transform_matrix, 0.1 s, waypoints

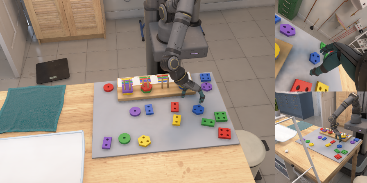R 510 27 828, -1 0 -100, 41 91 -1, 66, tips 13 -1 105, 18 78 105, 3 79 105. Base. Camera 1427 -249 1813, -71 3 -70, 9 99 -5
matrix: -0.912 0.410 -0.008 0.510 0.410 0.912 -0.005 0.027 0.006 -0.008 -1.000 0.828; gripper: 0.066; thumb: 0.013 -0.001 0.105; index: 0.018 0.078 0.105; middle: 0.003 0.079 0.105
base: 0.000 0.000 0.000

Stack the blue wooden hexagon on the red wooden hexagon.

matrix: -0.919 0.394 -0.003 0.530 0.394 0.919 0.001 0.057 0.003 0.000 -1.000 0.795
